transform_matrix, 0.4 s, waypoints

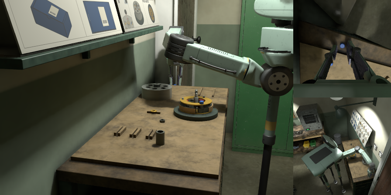R 390 -531 886, -2 -6 -100, -96 27 0, 28. Camera 997 931 1244, -29 -92 -27, -95 30 -1
matrix: -0.264 -0.964 -0.021 0.390 -0.962 0.265 -0.064 -0.531 0.067 0.004 -0.998 0.886; gripper: 0.028

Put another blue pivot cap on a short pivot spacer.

matrix: -0.257 -0.967 0.003 0.389 -0.966 0.257 0.022 -0.533 -0.022 0.003 -1.000 0.877; gripper: 0.008
